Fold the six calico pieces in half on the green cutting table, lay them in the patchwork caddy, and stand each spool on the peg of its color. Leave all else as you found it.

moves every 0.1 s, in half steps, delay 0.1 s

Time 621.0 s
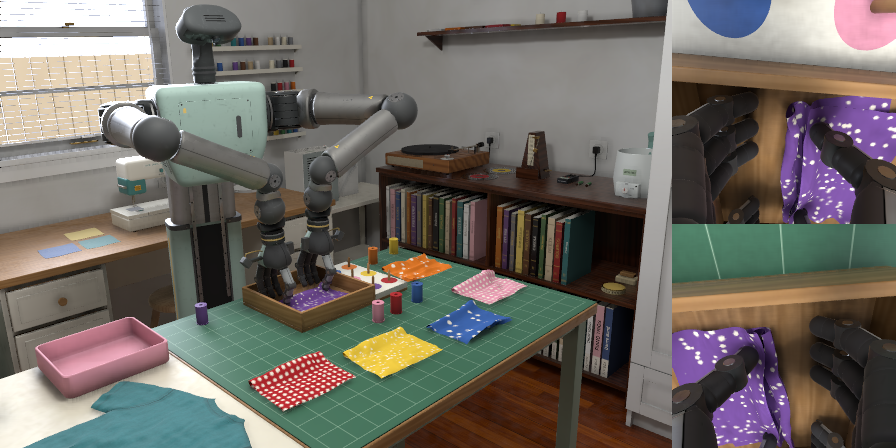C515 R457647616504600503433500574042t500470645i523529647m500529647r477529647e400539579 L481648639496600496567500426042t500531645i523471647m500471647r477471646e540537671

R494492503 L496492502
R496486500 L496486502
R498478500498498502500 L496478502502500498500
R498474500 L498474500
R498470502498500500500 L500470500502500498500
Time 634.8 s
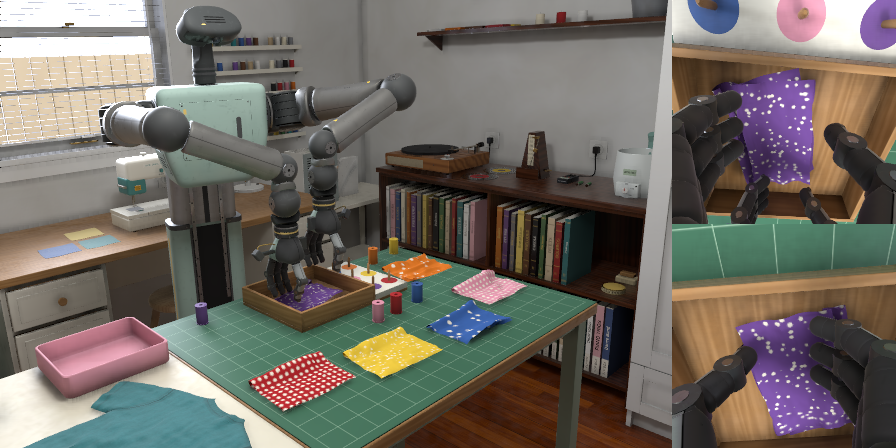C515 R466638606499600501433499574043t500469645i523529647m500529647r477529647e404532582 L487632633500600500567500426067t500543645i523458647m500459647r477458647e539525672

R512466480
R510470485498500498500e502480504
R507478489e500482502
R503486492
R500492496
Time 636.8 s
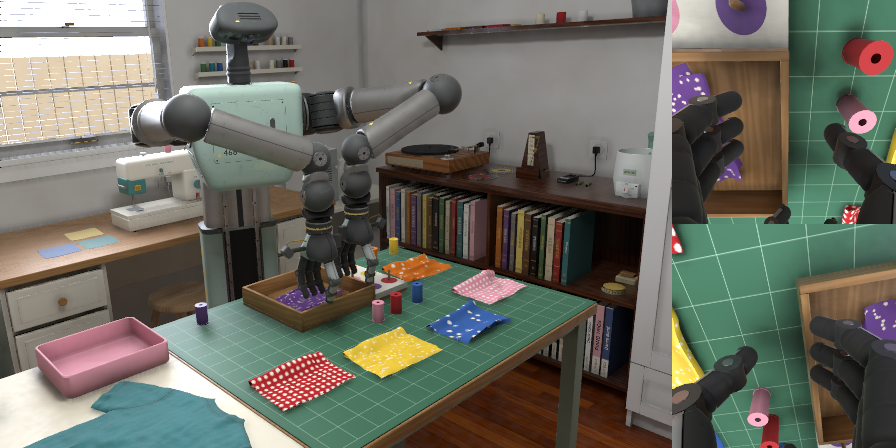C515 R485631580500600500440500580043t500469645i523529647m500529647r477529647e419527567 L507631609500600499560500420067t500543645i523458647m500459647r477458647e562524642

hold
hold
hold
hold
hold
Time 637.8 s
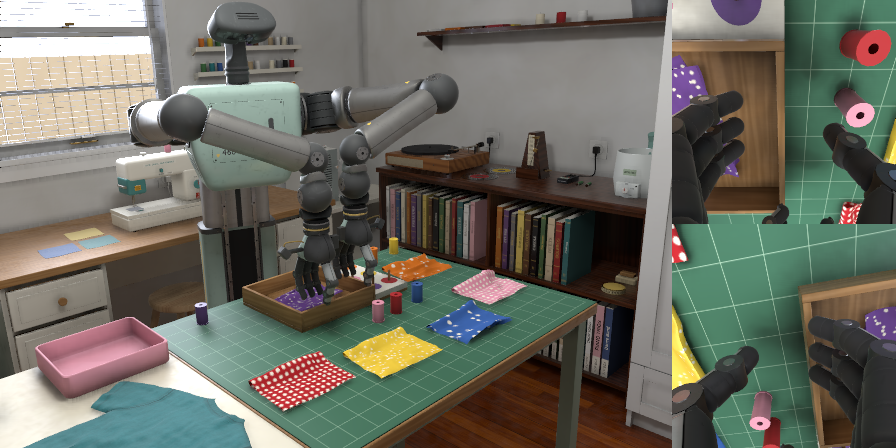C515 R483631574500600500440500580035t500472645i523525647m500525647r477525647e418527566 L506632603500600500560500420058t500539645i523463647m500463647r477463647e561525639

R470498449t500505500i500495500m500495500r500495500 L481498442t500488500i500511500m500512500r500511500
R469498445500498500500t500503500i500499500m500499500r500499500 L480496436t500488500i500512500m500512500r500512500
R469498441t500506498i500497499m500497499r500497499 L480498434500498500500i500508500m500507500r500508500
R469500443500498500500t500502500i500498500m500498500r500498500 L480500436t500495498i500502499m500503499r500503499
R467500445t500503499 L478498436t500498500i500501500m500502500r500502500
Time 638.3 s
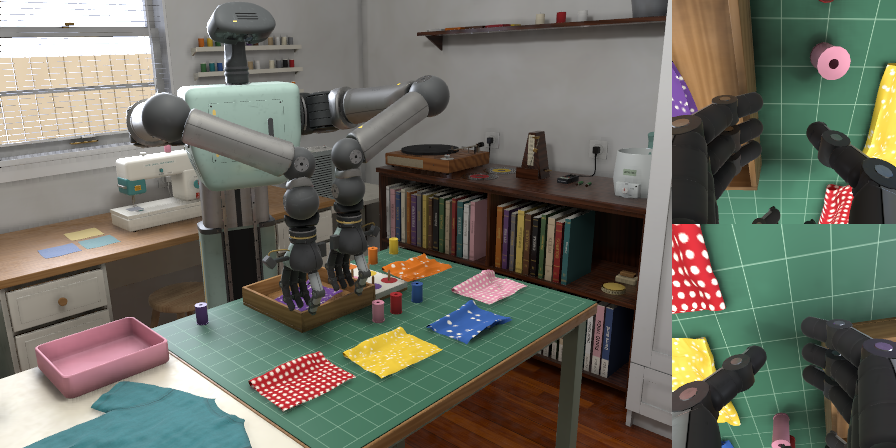C515 R475631559500600500438500579026t500478644i523521646m500521646r477521646e410526563 L501632585500600500561500421033t500526645i523475646m500476646r477475647e552526628

R469498445500498498500t500500501i500500501m500500501r500500501 L477498438500498498500t500496500i500504500m500504500r500504500e457496457
R472498449 L477500442t500498500i500501500m500501500r500502500
R470500449500498500500 L477498442t500493498i500503499m500503499r500503499
R472500451 L477498444498498500500t500498500i500502500m500501500r500502500
R474500451m500499500 L478500446t500498500m500502500r500502500
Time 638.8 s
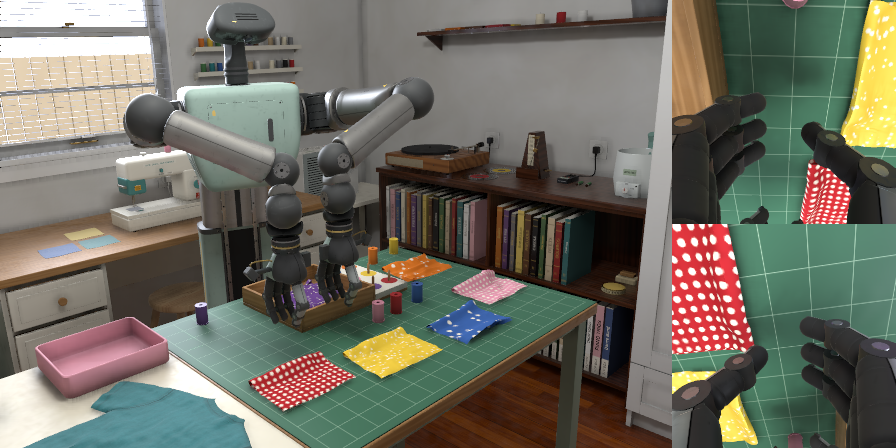C515 R468632544500600500437500578027t500477645i523522647m500522647r477522647e403526560 L495632569500600500563500422026t500522644i523478646m500479646r477478646e541526618

R474500453500498500500 L476502449500498500500t500501501i500500501m500500501r500500501
R474502455 L474502453500498500500t500499500m500501500r500501500
R474506455498498500500 L474504451498498500500t500501500i500501500
R477510456 L474508453498498500500
R479510458500498500500 L474512455
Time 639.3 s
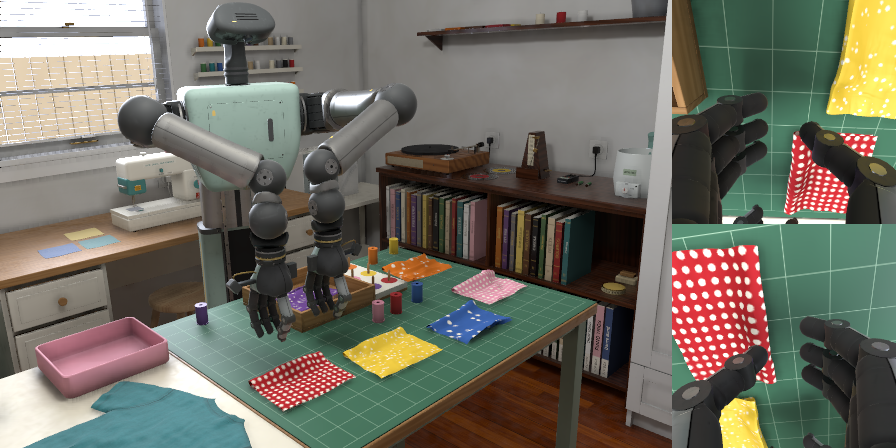C515 R462633533500600500436500577026t500477645i523522647m500521647r477522647e401527559 L489634556500600500564500423026t500523645i523478647m500479647r477479647e529529610

R479512458500498500500e508506501 L477512456500498500500
R477514460e508508501 L475514459
R479514462498498500500e506518499 L475516461498498500500
R482516466 L478514466
R485514472500498500500 L479512472
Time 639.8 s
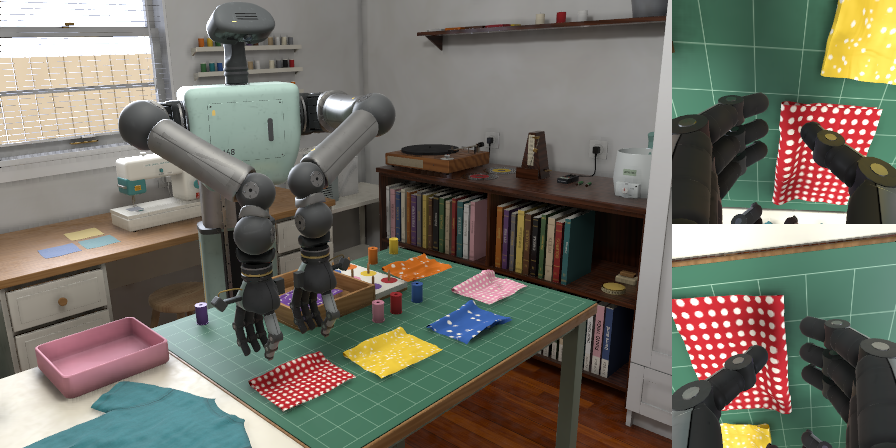C515 R457637521500600500435500576026t500477645i523522647m500521647r477522647e401530559 L483638545500600500565500424026t500523645i523479647m500479646r477479647e516534604

R490508481e506526499 L484510480500498500500
R492504487 L488506487
L496502496
hold
R500498504
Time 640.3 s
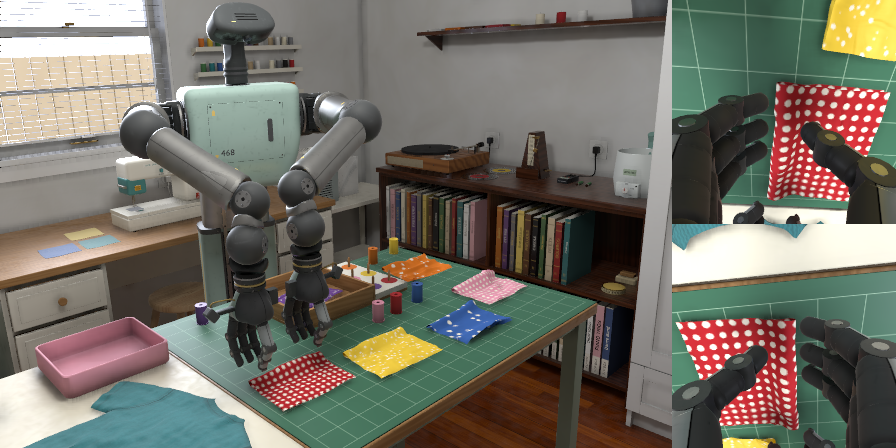C515 R455639518500600500434500575026t500477645i523522647m500521647r477522647e401533559 L480640541500600500566500425026t500523645i523479647m500479646r477479647e511536602

hold
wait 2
R500498504
R502498504 L502498504
hold
hold
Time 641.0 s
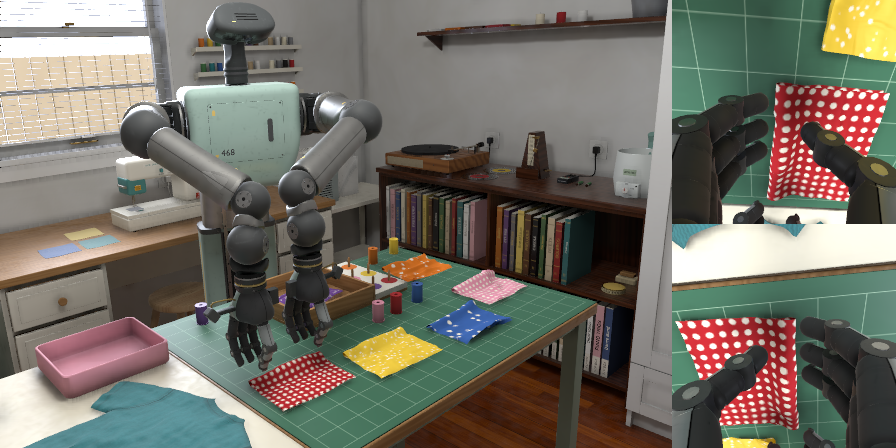C515 R456639518500600500434500575026t500477645i523522647m500521647r477522647e402533559 L481640541500600500566500425026t500523645i523479647m500479646r477479647e511536602

hold
R497506506 L498506504
R497512508 L499514506
R495520509500502500500 L497522508500502500500
R495524509500504500500 L497526506
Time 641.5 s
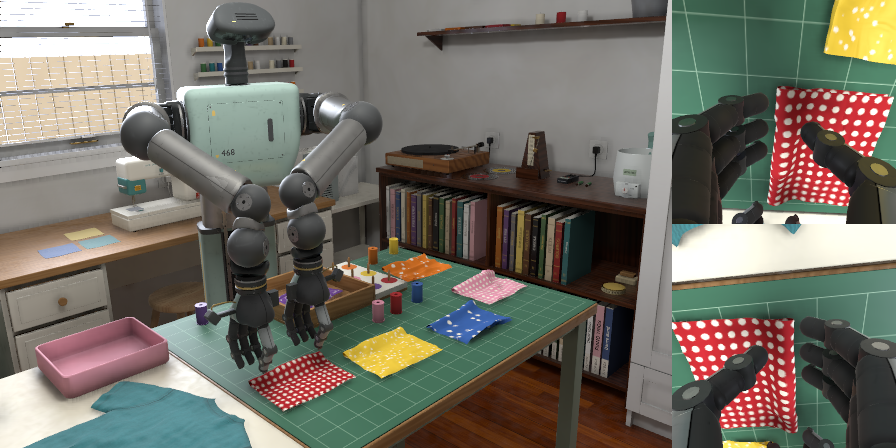C515 R455643519500600500435500576026t500477645i523522647m500521647r477522647e401535559 L480644542500600500565500424026t500523645i523479647m500479646r477479647e511538602

R497526508 L497526506500502500500
R499524506 L498524504
R498522504 L500522504
R500518502 L502520502
R500514502 L500514502
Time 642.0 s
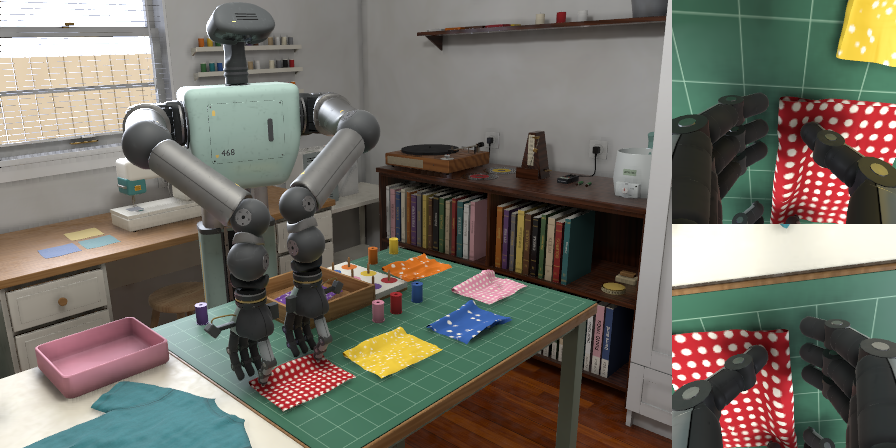C515 R455648519500600500436500576026t500477645i523522647m500521647r477522647e402539559 L480650542500600501565501424026t500523645i523479647m500479646r477479647e510542602

R498510504 L500510504
R498504504 L500504504
R498502502 L500502504
hold
Lt500500501
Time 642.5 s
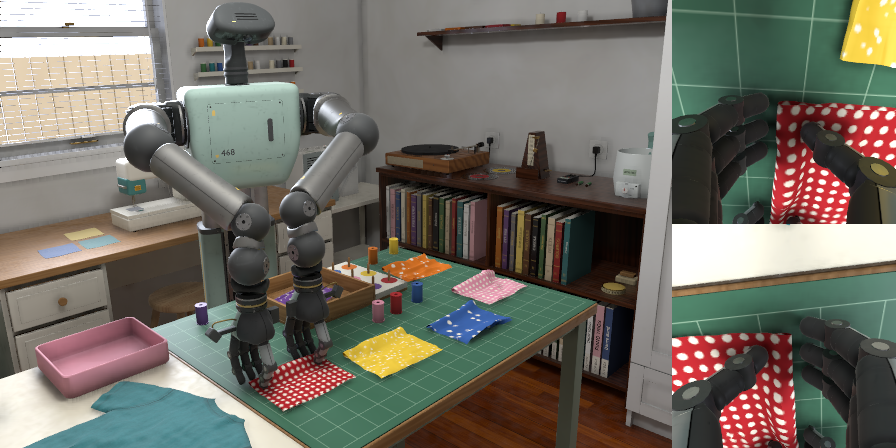C515 R455650519500600500436500576025t500478645i523522647m500521647r477522647e402541559 L480651542500600500565500424026t500523645i523479647m500479646r477479647e509543602

L500502504500500500500
R498502504t500499500 Lt500499501
Rt500502500i500497500m500498500r500497500 Li500502500m500501500r500502500
Rt500505500i500494500m500494500r500494500 L500502504t500496500i500505500m500505500r500505500
R498502502r500494500 L500502504t500495500
Rt500505500i500494500m500494500r500494500 L500502504t500495500i500505500m500505500r500505500
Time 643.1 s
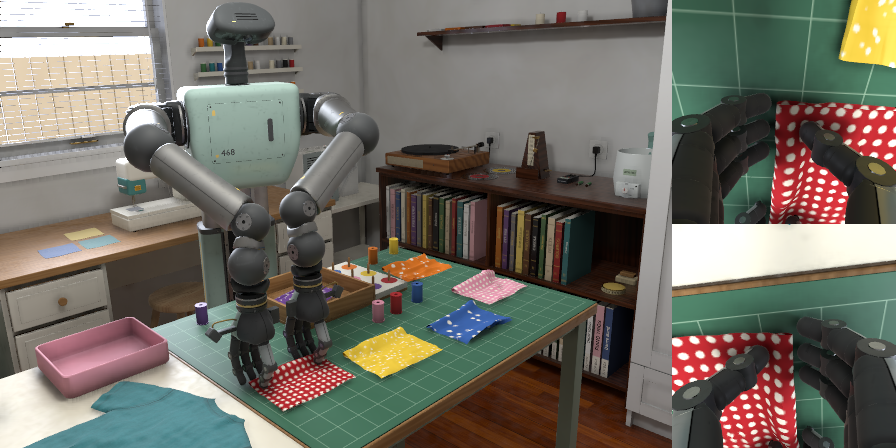C515 R455650519501600500436500576019t500480645i523517647m500517647r477517647e402541559 L480651542500600500565500424021t500521645i523483647m500483647r477483647e509543602

Rt500505500i500494500m500494500r500494500 Lt500494500i500505500m500505500r500505500
Rt500505500i500494500m500494500r500494500 Lt500494500i500505500m500505500r500505500
Rt500506500i500494500m500494500r500494500 Lt500499500i500505500m500505500r500505500
Ri500494499m500494499r500493499 Li500505500m500505500r500505500
Rt500506499i500494499m500494499r500493499 Li500505500m500505500r500505500
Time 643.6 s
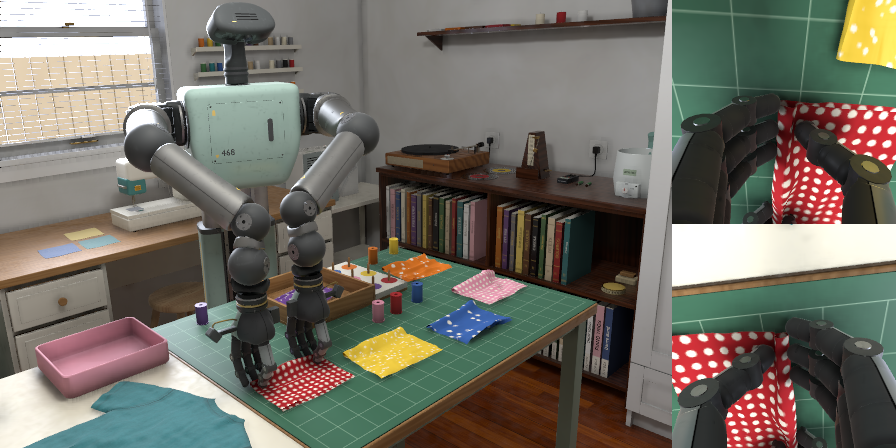C515 R455650519501600500436501576005t500485645i523508647m500508647r477508647e402541559 L480651542500600500565500424011t500519645i523490647m500490647r477490647e509543602

Rt500501500i500494500m500494500r500494500 Li500505500m500505500r500505500
Ri500495500m500495500r500495500 Li500505500m500505500r500505500
Ri500495500m500495500r500495500 Li500506500m500505500r500505500
Rt500504499i500499499m500499499r500499499 Li500506500m500505500r500506500
Rt500508497i500498498m500498498r500498498 Lt500498499i500501499m500501499r500501499
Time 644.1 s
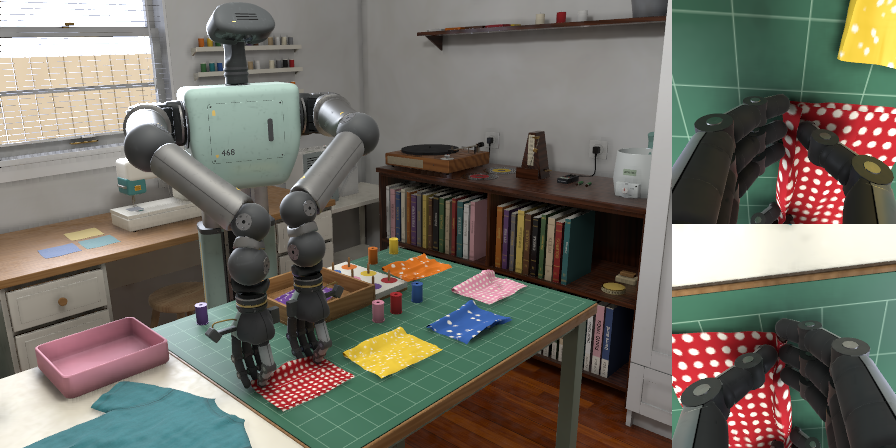C515 R455650519501600500436500576000t500485645i523502647m500503647r477502647e402541559 L480651542500600500565500424005t500519645i523497647m500496647r477497647e509543602

Rt500511496i500497498m500496498r500497498 Lt500494498i500502499m500502499r500502499
Lt500490497i500503498m500503498r500503498
Lt500490497
Lm500503499
R498502504 L498500504
L500500504
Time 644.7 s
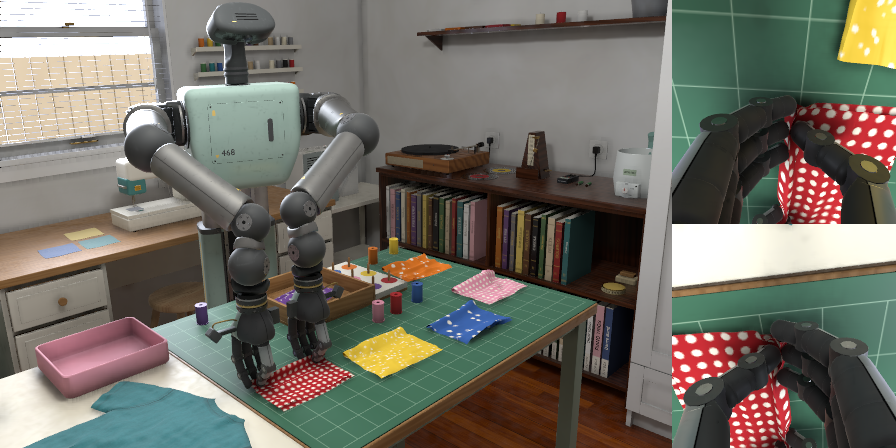C515 R455650519500600500436500576000t500489644i523499645m500505647r477499645e402541559 L480651542500600500565500424000t500514644i523500645m500497646r477500645e509543602

hold
L500500502
R500502502
hold
hold
R498500504 Lt500494498r500501500
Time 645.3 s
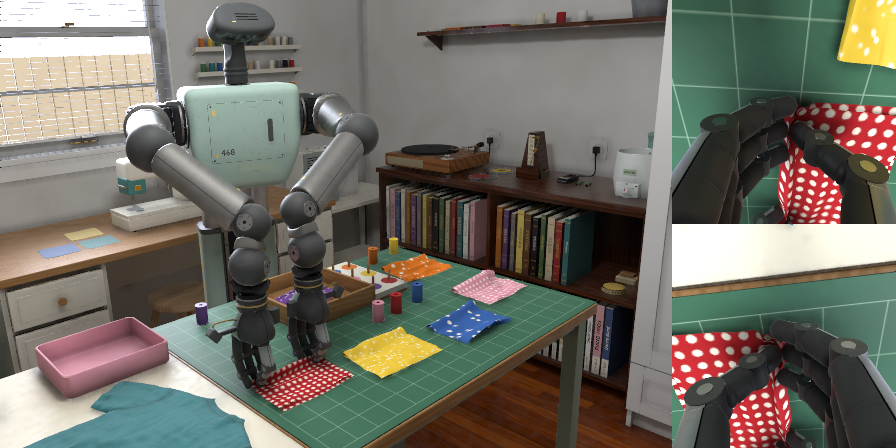C515 R455650519500600500436500576000t500489644i523499645m500505647r477500645e403541559 L480651542500600500565500424000t500514644i523500645m500497646r477500645e509544602

L500498502i500501500
R500498502 L500496502
R500494502500500498500 L500494502498500500500m500505498r500501499
R500492502 L500492502t500493497
R500488502502500498500m500493497 L500488504498500502500
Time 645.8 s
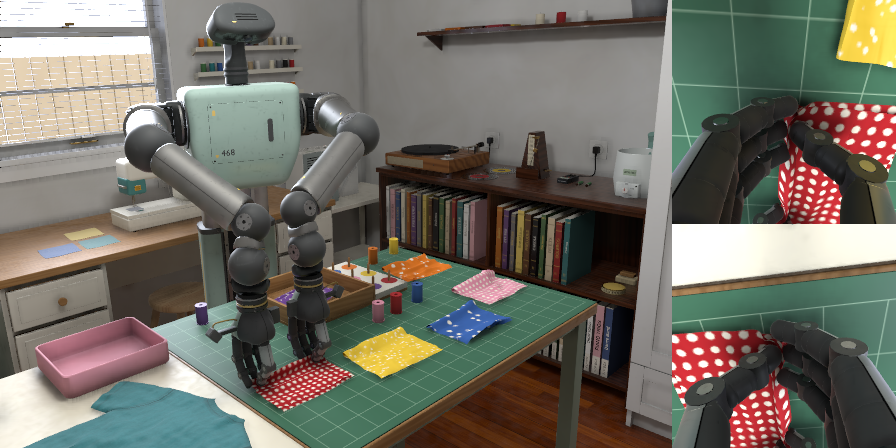C515 R455649519501600500436501576000t500489644i523499645m500506648r477499645e402540559 L480650542500600499564500424000t500513644i523501645m500496647r477501645e510543602

R502488502 L500488504t500494498r500501500
R502488500 L502488502498500502500
R504486500 L502486500
R504484500 L502484498i500501500
R506484497502500498500 L504484498t500494498m500506498
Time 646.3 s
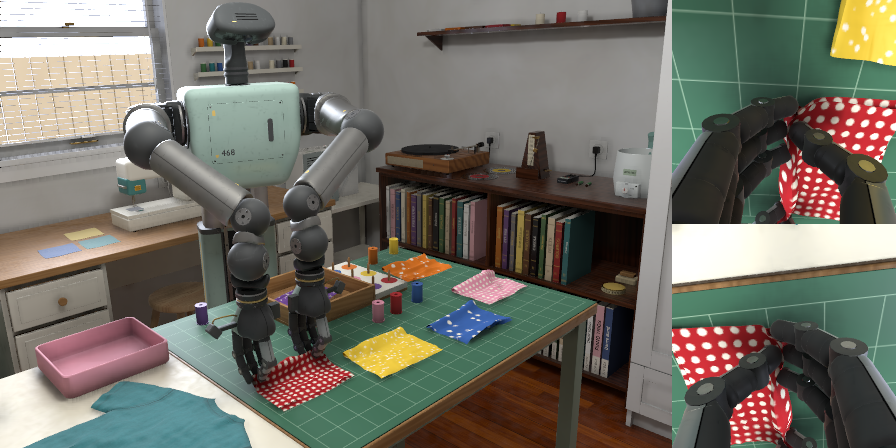C515 R456646518502600501435500576000t500489644i523499645m500506647r477499645e402539559 L481647541498600499564500424000t500513644i523502645m500496647r477502645e512541602

R505484495 L506484497498500502500
R505484495 L505484495
R506484497500498500500 L505486495t500493498r500501500
R504488498 L504488498500498500500t500493497
R502490500 L504492500m500507497
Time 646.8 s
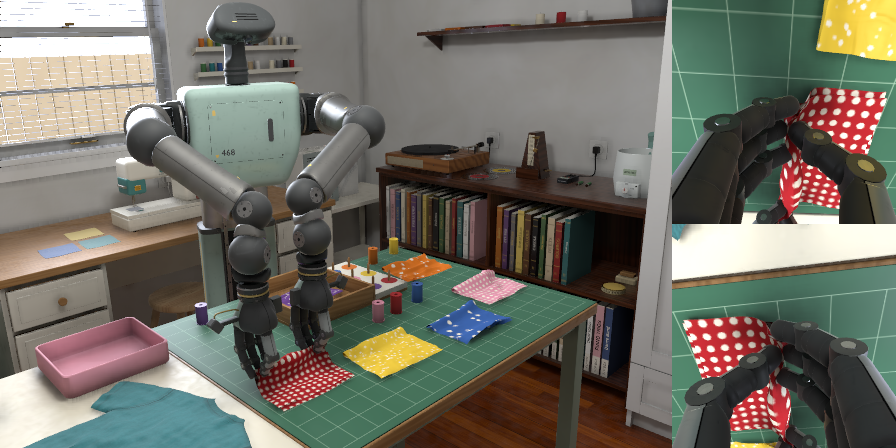C515 R458642516503600502435500576000t500489644i523499645m500506647r477499645e404537560 L482644539497600498565500424000t500513644i523502645m500496647r477503645e513539602

Li500501499
hold
L500498502i500501500
hold
R500498502
R502494500 L502494502
R504490498 L506488497
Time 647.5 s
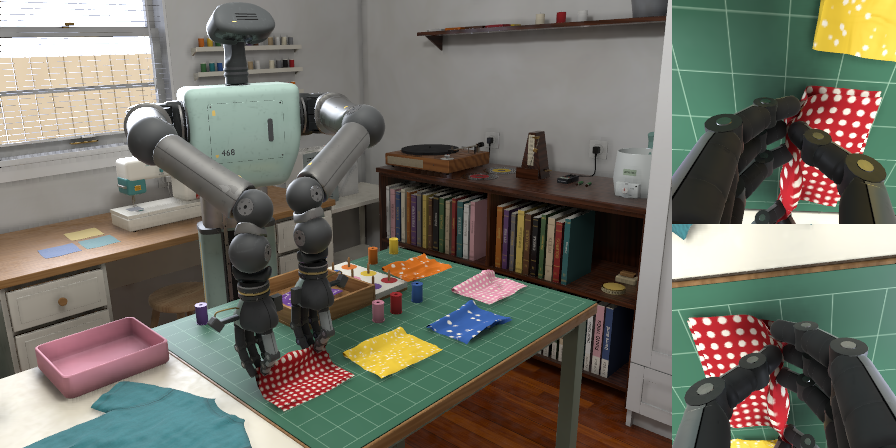C515 R458642516503600502435500576000t500489644i523499645m500506647r477499645e405537560 L482643539497600498565500424000t500513644i523503645m500496647r477503645e513539602

R507482493500500498500 L509480493498500500500
R509476491 L509476491
R509470491 L509470491
R511464491502500500500 L509464493500500502500
R509460493 L509462495e498478498
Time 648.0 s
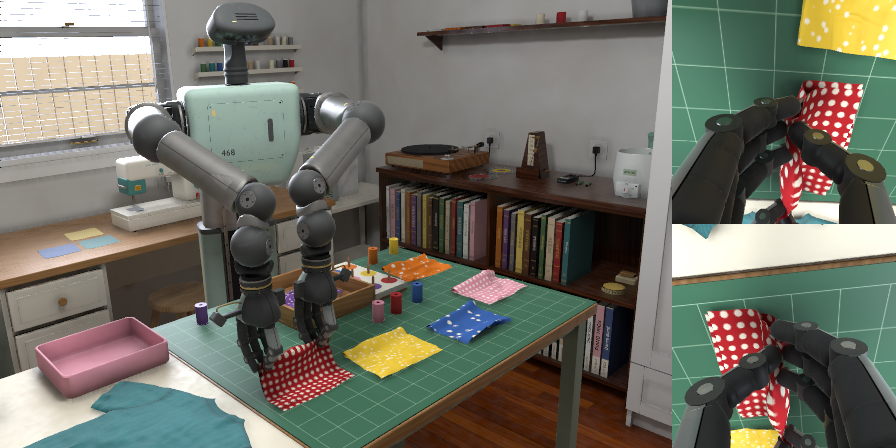C515 R460637513503600503435500576000t500489644i523499645m500506647r477499645e408535561 L484637536497600497565500424000t500513644i523503645m500496647r477503645e513535603

R505460495 L508462497e498476498
R504462500500498498500 L504460498498500500500
R502460500 L502458500
R498458502 L500458502
R498456504 L496456504500498500500
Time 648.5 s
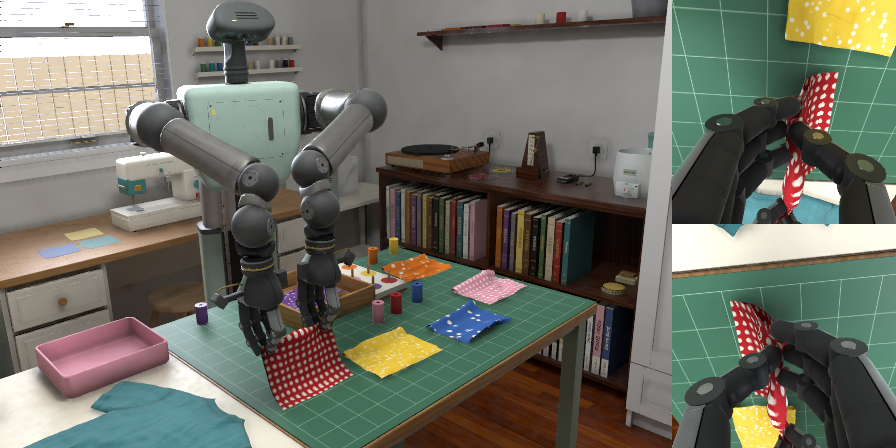C515 R462626511504600503434500575000t500489644i523499645m500506647r477499645e408529562 L486627535496600497565500424000t500513644i523503645m500496647r477503645e514528603

R495454509 L495454509
R491454511 L493454513
R488452514500498500500 L490452515
R488450518 L486450518500498500500
R486454520 L486454520
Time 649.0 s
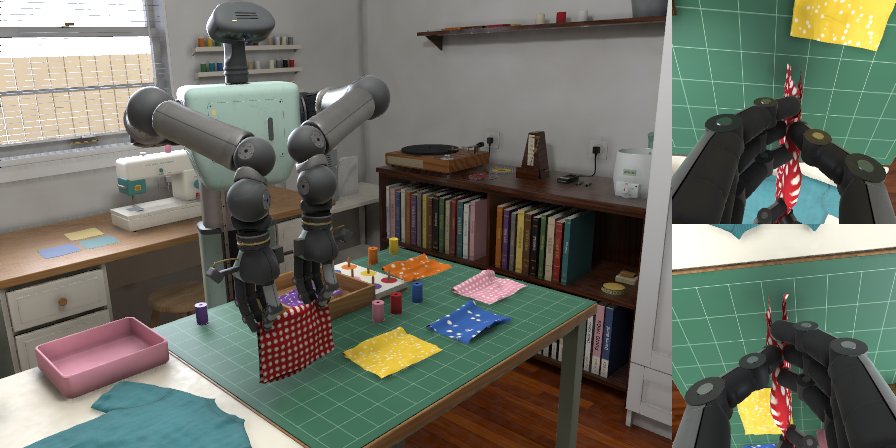C515 R460614513505600503433501575000t500489644i523499645m500506647r477499645e403520561 L484615537496600496566500425000t500513644i523503645m500496647r477503645e517520605

R486460518 L486460520
R489468513500498502500 L490468515
R491478511 L493478511
R495488509 L497488506
hold
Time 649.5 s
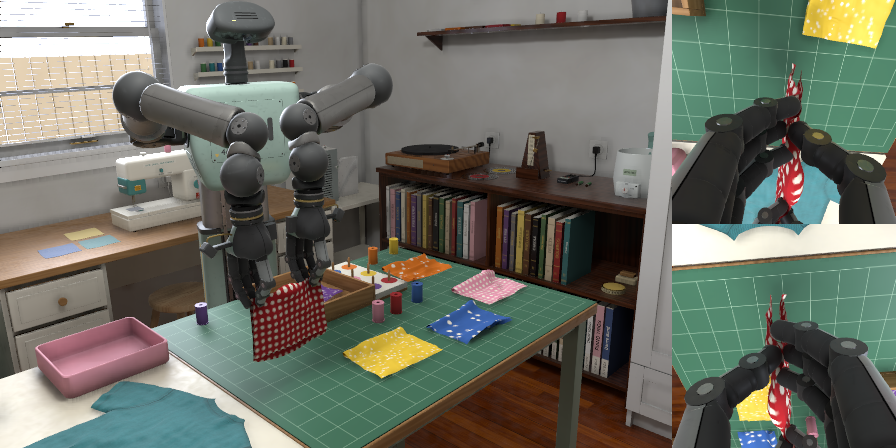C515 R458605517504600503433500574000t500489644i523499645m500506647r477499645e399515561 L481606540496600496567500426000t500513644i523503645m500496647r477503645e518516607

hold
R500498502
hold
hold
hold
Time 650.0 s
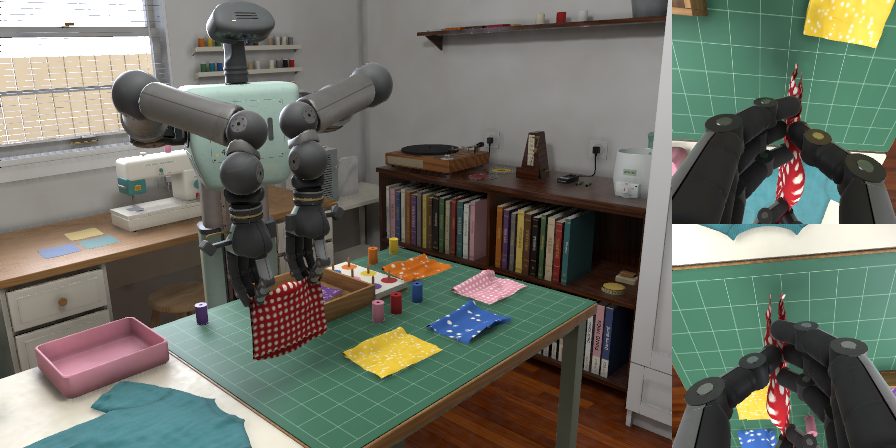C515 R458605517504600503433500574000t500489644i523499645m500506647r477499645e399515562 L481606540496600496567500425000t500513644i523503645m500496647r477503645e518516607

hold
hold
hold
hold
hold
B499500506
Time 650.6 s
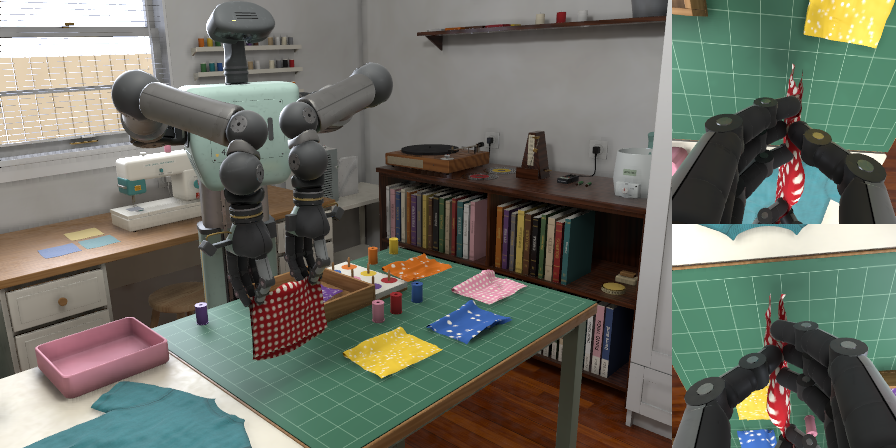C515 R458605517504600503433500574000t500489644i523499645m500506647r477499645e399515562 L481606540496600497567500425000t500513644i523503645m500496647r477503645e518516607

B497501520
B493501538
B491501552
B489502561
B489502562
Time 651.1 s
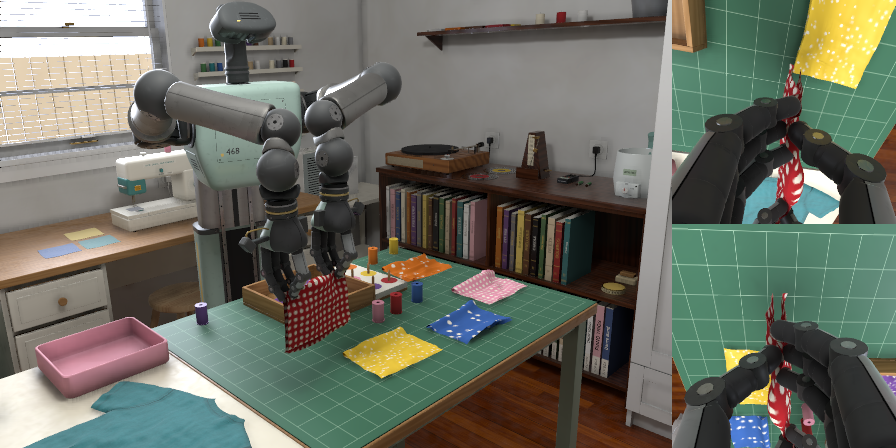C515 R484605528503600504421500561000t500489644i523499645m500506647r477499645e416514562 L503606556497600496578500438000t500512644i523503645m500496647r477503645e527516625

B490502555
B493501541
B496500522
hold
R494500497502500498500
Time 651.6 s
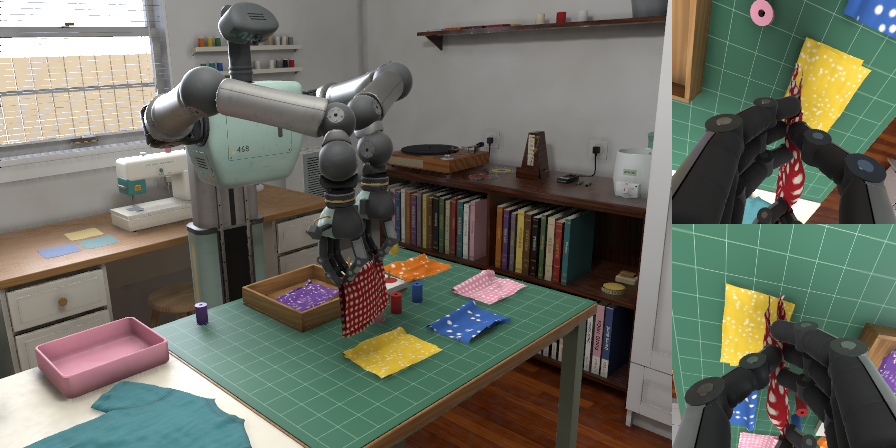C515 R499605538502600504415500553000t500489644i523499645m500506647r477499645e430515565 L515606567497600495584500446000t500512644i523503645m500496647r477503645e532516641

hold
hold
hold
hold
hold
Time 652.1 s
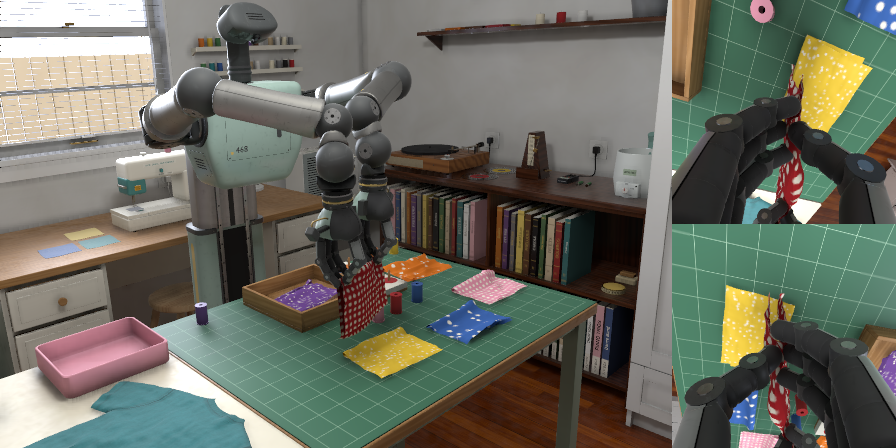C515 R499605538503600505415500553000t500489644i523499645m500506647r477499645e429515565 L515606567498600496584500446000t500512644i523503645m500496647r477503645e532516641

hold
hold
hold
R496498515500502500500 L497498512500502500500
R493498525500504500500 L497498525500504500500e512490513
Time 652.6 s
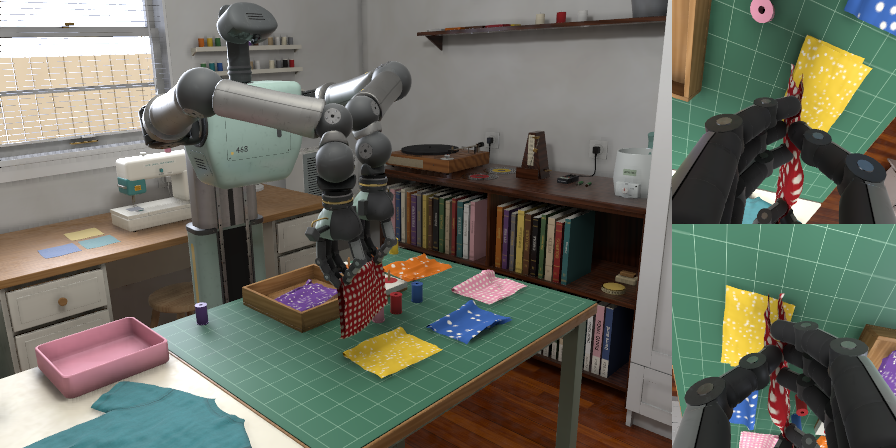C515 R498606538503600505416500553000t500489644i523499645m500506647r477499645e429514564 L515607567497600496584500446000t500512644i523503645m500496647r477503645e533516641

R489496540500506500500 L497498539498506500500e518480520
R486496552498508500500 L496498551500508500500e528482529
R485496560498510500500 L493498559500512500500e534490534
R483496564500512500500 L493498563500512500500e536494536
R482498567500512500500 L492498565500512502500e535492538
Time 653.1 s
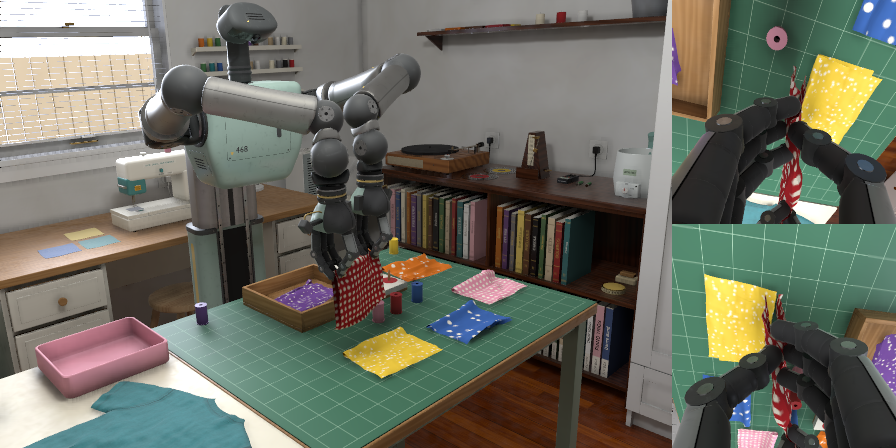C515 R495605552504600504420501560000t500489644i523499645m500506647r477499645e421513561 L513607580497600496579499439000t500512644i523503645m500496647r477503645e541511650

R481498565500510500500 L491498563500510502500e530494535
R480498565500510500500e488488499 L489500564500510500500r500501500
R481498563500510500500e490480503 L487500560500510500500
R479500563500508502500 L485502560502508500500
R479502561502508502500 L487504560502508500500
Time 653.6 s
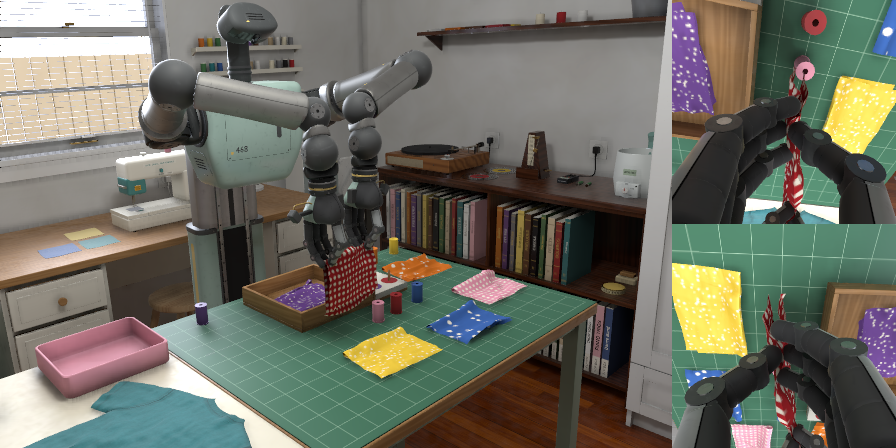C515 R490605569504600503426501567000t500489644i523499645m500506647r477499645e417510560 L510607597496600496573500432000t500513644i523503645m500496647r477503645e549510660

R479506559502508500500 L487508558500508500500
R479508559500508500500 L484510554500508500500
R480508555500506500500 L483514546500506500500
R480510551500506500500 L485516540500504500500
R481516543 L484522532
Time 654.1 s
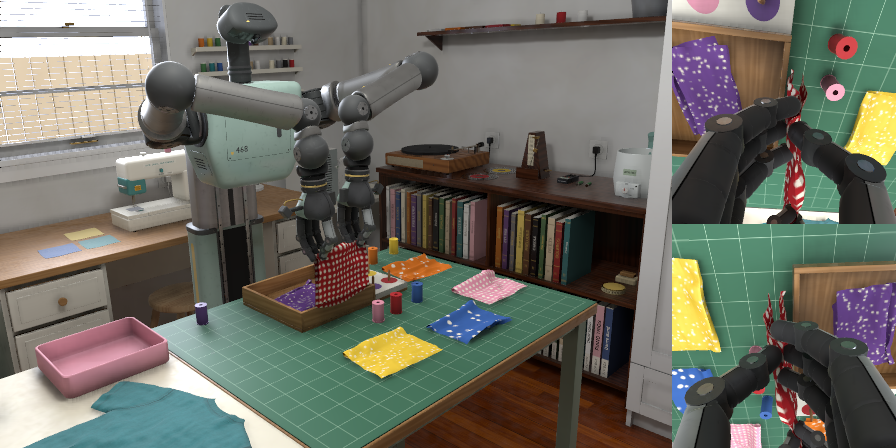C515 R485608583504600503431501572000t500489644i523499645m500506647r477500645e416512559 L507610610496600496569499427000t500513644i523503645m500496647r477503645e554512666

R480520537502504500500 L481528528502502500500
R479526531 L481532522502502500500
R479530527500502500500 L482530518500502500500
R481532522e506514497 L484530518
R484530520 L486528518
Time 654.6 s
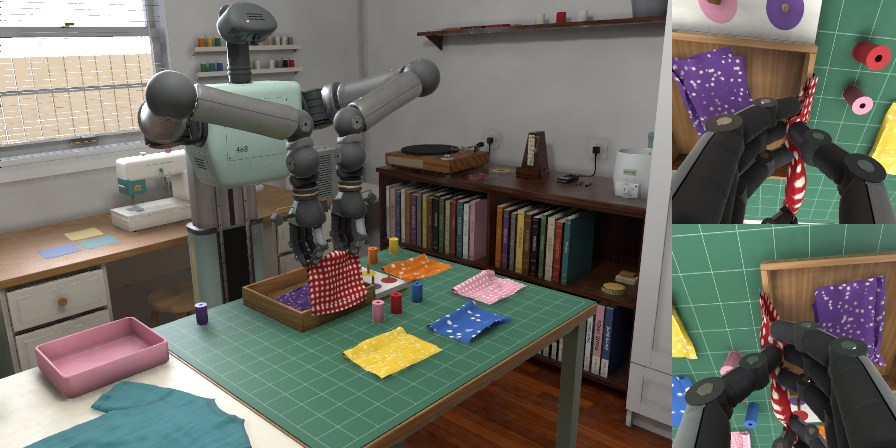C515 R479616592504600503432500574000t500489644i523499645m500506647r477499645e416516558 L502619616496600496568500426000t500512644i523503645m500496647r477503645e554517664

R484530518 L486526516
R484528516 L486524516
R484526516 L484524516
R484524518 L484524516
R484524518 L484522518
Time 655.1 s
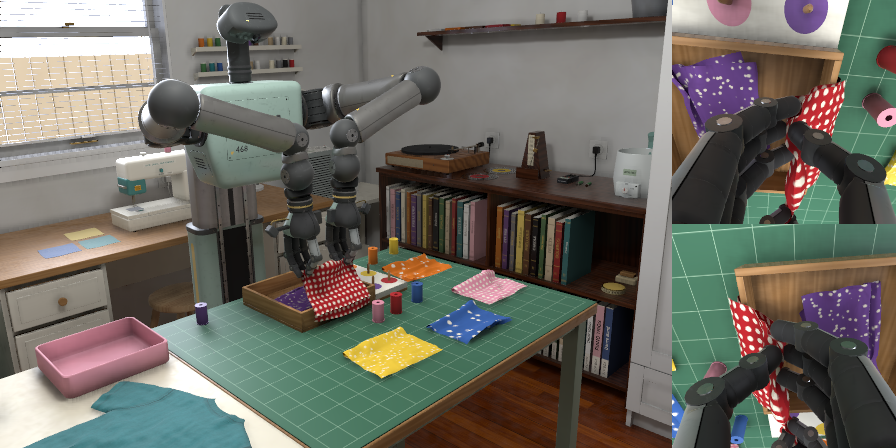C515 R476623596504600503432500574000t500489644i523499645m500506647r477499645e417521557 L499626620496600496567500426000t500512644i523503645m500496647r477503645e554521662

R484524518 L484522518
R484522518 L484522518
R482522520 L484520518
R482522520e500528496 L482520520
R482522520 L480522520
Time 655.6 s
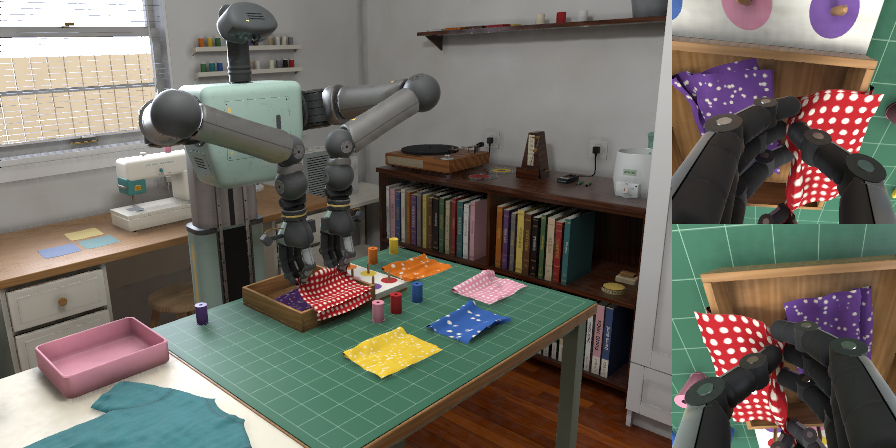C515 R471630601504600503432500574000t500489644i523499645m500506647r477499645e417526557 L494632625496600496567500426000t500512644i523503645m500496647r477503645e554526660

R480522520 L482522520
R482522520 L482520518
R482522522 L482520520
R481520522 L482520520
R480520520 L482520520
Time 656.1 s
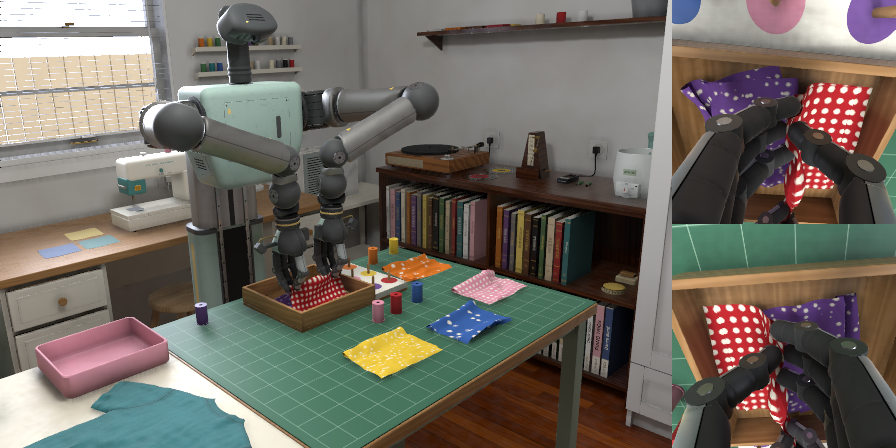C515 R466636606504600503433500574000t500489644i523499645m500506647r477499645e418531556 L489638630496600496567500426000t500512644i523503645m500496647r477503645e552531657

R482520520 L482518520
R482518520 L484516518
R482518520 L484516520
R482518518 L484516520
R484516518 L482516518
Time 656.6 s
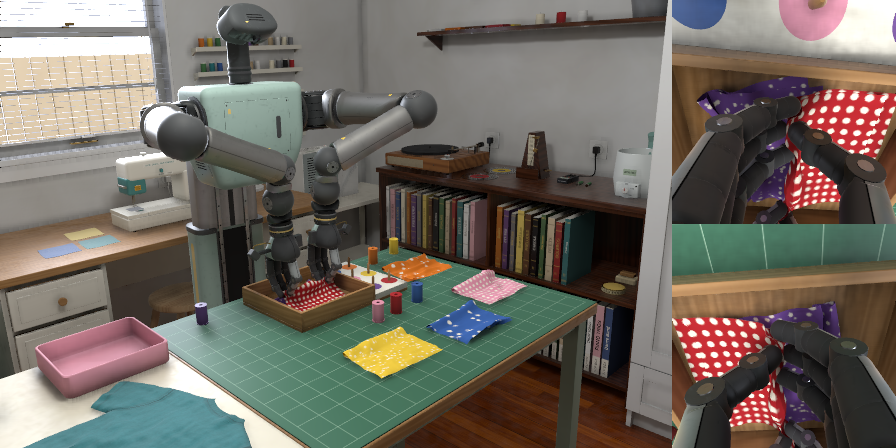C515 R462641610504600503433500574000t500489644i523499645m500506647r477499645e420536557 L486643634496600496567500426000t500512644i523503645m500496647r477503645e551536655

R484514520 L484514516
R484514518 L486514516
R486512516 L486512516
R488510514 L488510514
R491506511 L493506509
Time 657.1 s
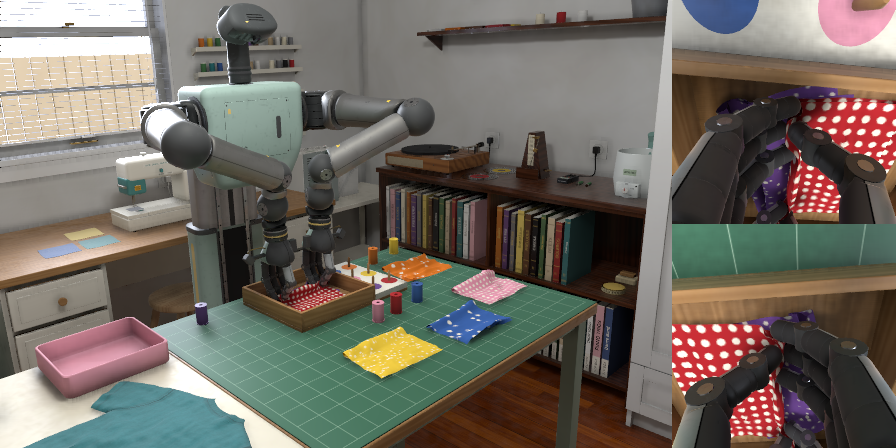C515 R458645615504600503433500574000t500489644i523499645m500506647r477499645e421540557 L482647638496600496567500426000t500512644i523503645m500496647r477503645e549541652

R493504509 L495504509
hold
hold
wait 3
L496498500
hold
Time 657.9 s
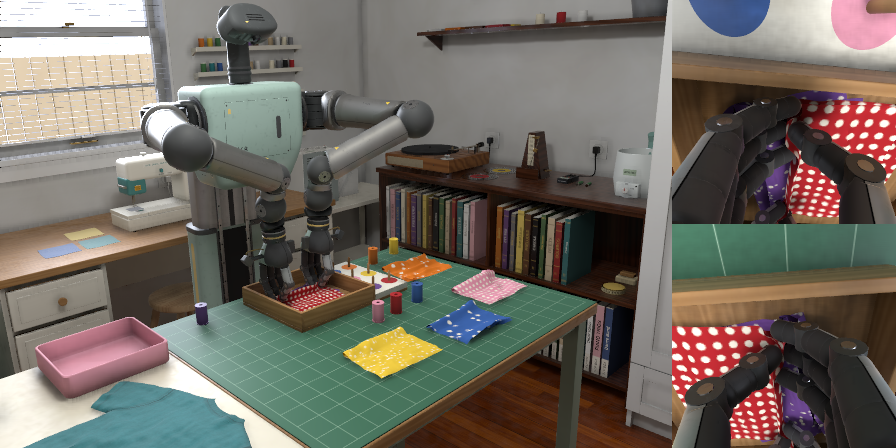C515 R458646615504600503433500574000t500489644i523499645m500506647r477499645e421541557 L481647639496600496567500426000t500512644i523503645m500496647r477503645e548541652

L498500500
hold
hold
Rm500493497 L498498502
R496498504t500501498i500506501m500499498r500506501 Lt500498499i500493501m500501499r500493501
Rt500491500i500517502m500511499r500517502 L496498504t500507500i500482502m500488500r500483502
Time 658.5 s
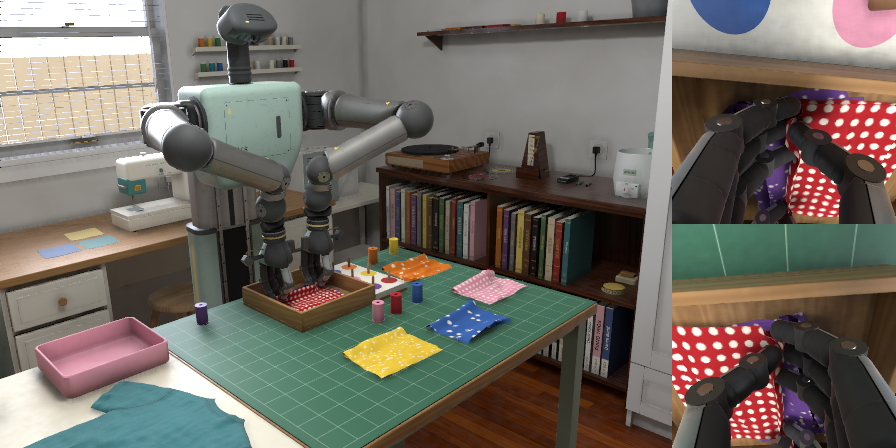C515 R458646616504600503433500574000t500489644i523502645m500507647r477501645e421541557 L481647639496600496567500426000t500513644i523500645m500495647r477501645e548541652

Rt500485501i500521502m500516499r500520501 L496498504t500513501i500474502m500484499r500479501
R496498504t500485502i500519501m500518500r500518501 L496498504t500514501i500479501m500482500r500477501
Ri500513500r500514500 L496498504i500486500m500487500
R496498504i500507500m500506500 L496498504
Rt500497500
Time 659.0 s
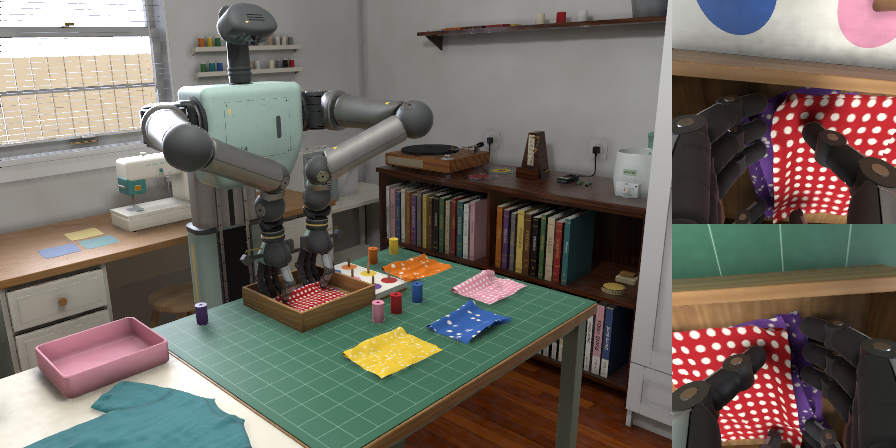C515 R457646616504600503432500574032t500474645i523524646m500525646r477524646e422541557 L481647639496600496567500426033t500526645i523476647m500476647r477476647e548541651

L496498502r500499500
R496498504 L496498504
L496498504
R496498504
R498492502 L498492502
